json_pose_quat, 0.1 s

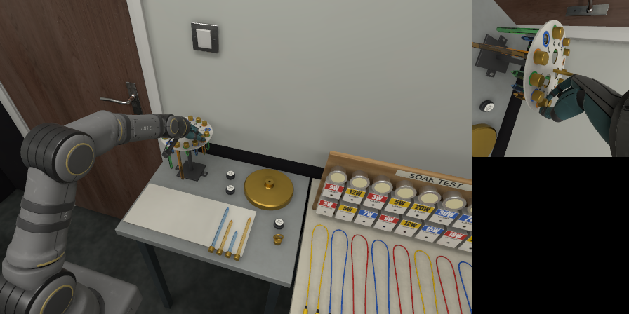R 653 -75 216, 42 -60 -69, 76 65 -10, 5, tips 13 28 104, 14 59 105, 4 34 53. Base. Camera -36 -402 847, 69 21 -69, 30 -95 1
{"arm": {"position": [0.653, -0.075, 0.216], "rotation": [0.338, 0.365, 0.842, -0.207], "gripper": 0.005, "thumb": [0.013, 0.028, 0.104], "index": [0.014, 0.059, 0.105], "middle": [0.004, 0.034, 0.053]}, "base": [0.000, 0.000, 0.000]}

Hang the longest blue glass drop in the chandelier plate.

{"arm": {"position": [0.648, -0.087, 0.233], "rotation": [0.338, 0.404, 0.829, -0.187], "gripper": 0.008, "thumb": [0.013, 0.025, 0.104], "index": [0.013, 0.056, 0.105], "middle": [0.005, 0.035, 0.057]}}
